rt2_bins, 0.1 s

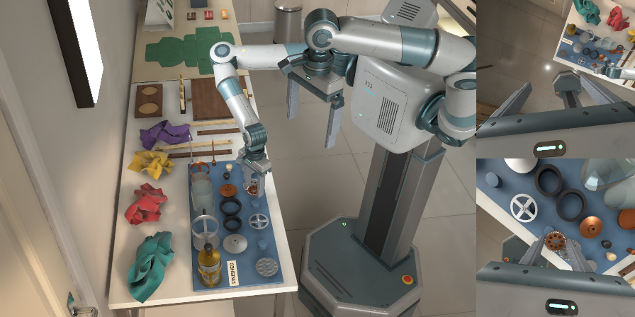R 480 -217 77, 0 0 -100, 11 -99 0, 57. L 584 142 647, 0 0 -100, 0 -100 0, 128. Base. Camera 1253 802 1377, -42 -61 -67, -82 57 -1

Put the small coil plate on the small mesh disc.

0 119 111 128 129 127 129 144 128 128 128 128 128 128 0 128 128 128
